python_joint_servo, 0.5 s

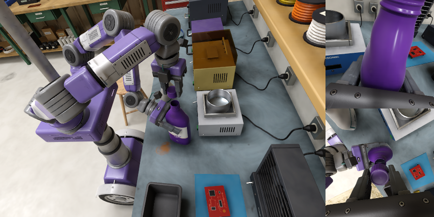R joints 24 49 70 72 120 -101 -32, 517 -153 1189, -1 0 -100, 94 -33 -1, 38. L joints -21 63 15 112 22 -60 142, 528 -159 1002, 86 -36 -38, -38 -92 0, 64. Torso joints 294. Camera 589 -605 1635, -17 63 -75, 98 7 -16
right.servo_j([0.412, 0.848, 1.221, 1.248, 2.093, -1.759, -0.564])
right.gripper.move(0.038)
left.servo_j([-0.361, 1.098, 0.270, 1.951, 0.384, -1.047, 2.476])
left.gripper.move(0.064)
torso.move(0.294)

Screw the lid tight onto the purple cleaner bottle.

right.servo_j([0.424, 0.879, 1.275, 1.251, 2.048, -1.789, -1.666])
right.gripper.move(0.029)
left.servo_j([-0.360, 1.099, 0.270, 1.949, 0.384, -1.046, 2.476])
left.gripper.move(0.055)
